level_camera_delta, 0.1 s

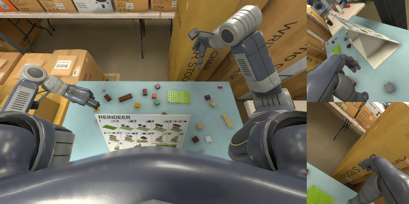R 207 390 408, 0 100 0, 0 0 100, 96, tips 15 -12 123, 21 106 124, 4 106 125, -13 107 122, -28 104 102. L -341 546 221, 1 100 0, -98 1 19, 60, tips 15 -9 124, 24 -84 125, 6 -85 125, -10 -40 66, -21 -39 60. Base. Head 0 66. Camera 1508, 0 91 40, 100 0 0

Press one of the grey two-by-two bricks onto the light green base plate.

R500500500500500500500 L483543478500500500501t500500500i500500500m500500500r500500500l500500499
